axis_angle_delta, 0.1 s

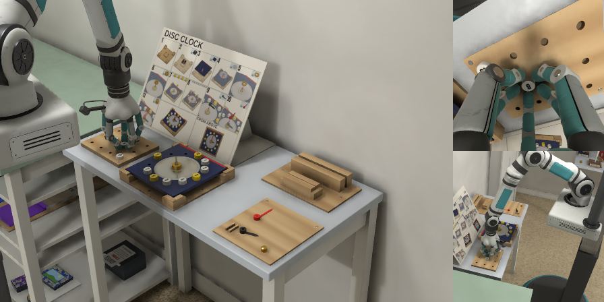R 444 298 27, 0 0 -100, 93 36 0, 27, tips 0 -22 147, 20 -7 147, 13 17 146, -12 17 147, -21 -7 146. Base. Camera -260 -1207 923, 50 71 -49, 81 -58 -1

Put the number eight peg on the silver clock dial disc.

position: 0.0 0.0 -0.2; gripper: 1.8; thumb: 0.0 0.5 0.0; index: -0.4 0.2 0.0; middle: -0.3 -0.3 0.0; ring: 0.3 -0.4 0.0; little: 0.4 0.2 0.0
base: 0.0 0.0 0.0
